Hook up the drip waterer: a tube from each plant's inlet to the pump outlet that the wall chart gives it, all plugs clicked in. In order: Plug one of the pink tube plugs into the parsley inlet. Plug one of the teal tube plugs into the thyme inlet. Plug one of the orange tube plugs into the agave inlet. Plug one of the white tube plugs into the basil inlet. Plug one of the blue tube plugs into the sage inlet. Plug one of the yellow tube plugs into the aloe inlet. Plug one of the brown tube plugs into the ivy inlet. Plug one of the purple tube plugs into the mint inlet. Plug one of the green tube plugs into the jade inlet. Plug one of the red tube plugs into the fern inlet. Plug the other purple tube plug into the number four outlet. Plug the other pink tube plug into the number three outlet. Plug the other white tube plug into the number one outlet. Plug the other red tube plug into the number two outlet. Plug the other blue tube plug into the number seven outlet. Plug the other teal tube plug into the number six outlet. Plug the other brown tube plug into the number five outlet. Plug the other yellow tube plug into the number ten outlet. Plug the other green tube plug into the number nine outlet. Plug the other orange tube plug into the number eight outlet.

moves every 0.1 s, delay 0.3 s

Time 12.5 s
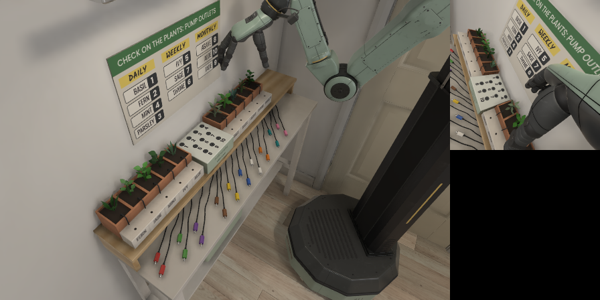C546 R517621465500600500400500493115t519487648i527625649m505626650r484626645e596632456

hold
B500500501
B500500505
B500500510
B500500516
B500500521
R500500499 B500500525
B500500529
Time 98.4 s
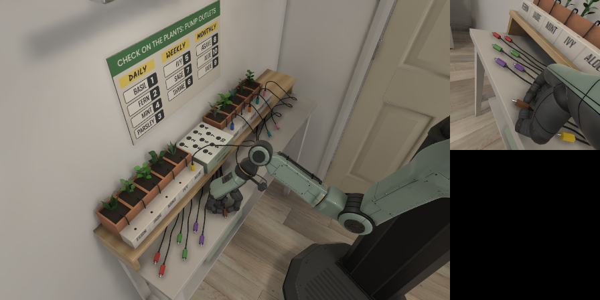C546 R501722390502598479401500490003t522539628i524570631m508552590r486549580e602690369

R500495499t501509496i501491495m500500496
R500490499502499501500t501510496i500490496m500500496r500500497
R500482499507499503500t501510496i500491496m500500496r500500497
R500476498512498504500t501509496m500500496r500500497
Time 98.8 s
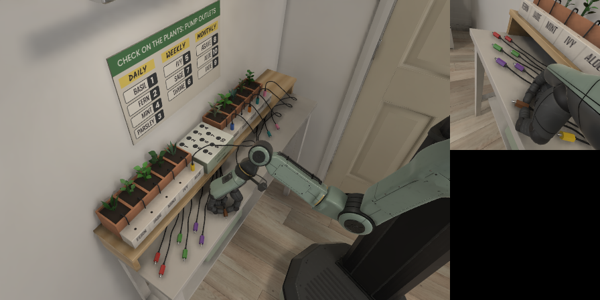C546 R501722390502598479401500490000t522541627i526568629m508552587r486549577e602690369

R499470496517496506500t502510495m500500496r500501497
R497467496520495507500t502512494i502489494m500500496r500501497
R495466496522495508500r500501497
R494467496523495508500t502514494i503487493m500501498r500501497
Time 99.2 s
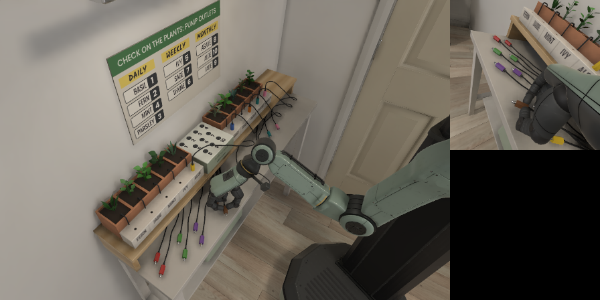C546 R501715390499599489401498488000t522541628i525567630m508553582r486549573e602690367

R491469497523495508500t502515493i503486492r500501498
R488471498522495509500t502516493i502485492
R486473498522495509500t501515493i499487493r500501499
R484475498522495508500t501511495i502489494m500500499
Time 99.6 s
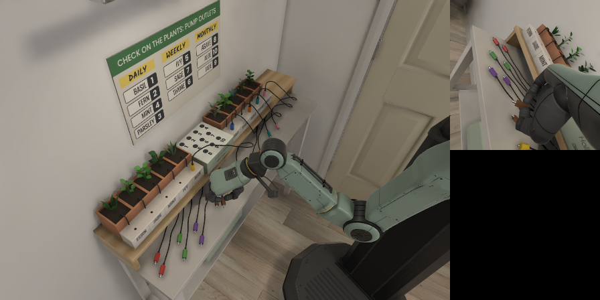C546 R499700389486597522403491478000t523542628i526567630m508553578r486550569e604691363

R480478499522496508500t502513494i503487492
R477481500522496508500t502515492i503485490
R475485501522495508500t502517491i503483489
R473488503522495509500t502518490i501482488
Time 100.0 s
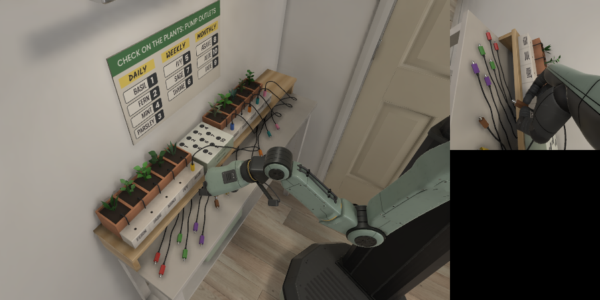C546 R492687390472581551406488467000t522542628i524567631m508554577r486551568e604691359

R471493504522495509500i502482488
R470497505522494509500t503518490
R472501508521495508500
R476504509518496507500
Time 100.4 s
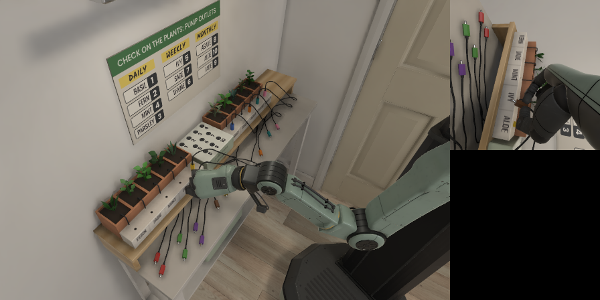C546 R480679391459556572410489458000t522542628i526567631m508554576r486551568e602691357

R483504508513496506500
R490504507509497504500
hold
Rt502514493i503485491m500501499r500501499
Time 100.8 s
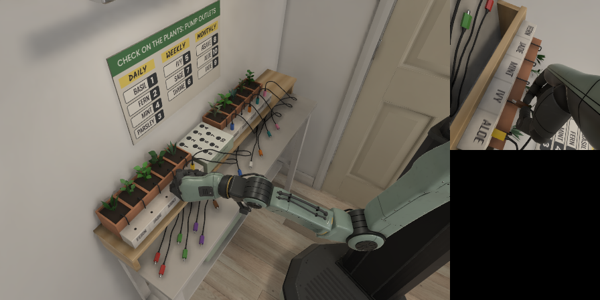C546 R467677395449527582414494449000t522542628i524567631m508554576r486551568e601691356

R500501500t502510495i502489493m500501498r500501498
Rt501508496i501491494
Rt501508496r500499500
Ri502491495m500500501
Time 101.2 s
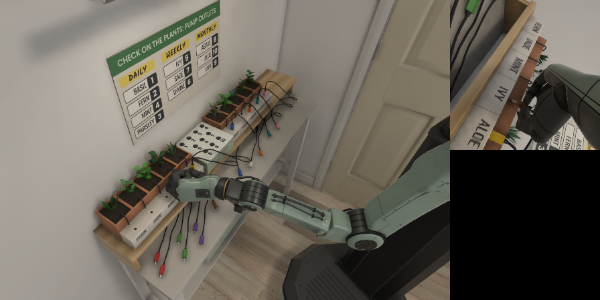C546 R465678397446518582416495446000t522542628i525567631m508554576r486552568e601691357

hold
hold
hold
hold
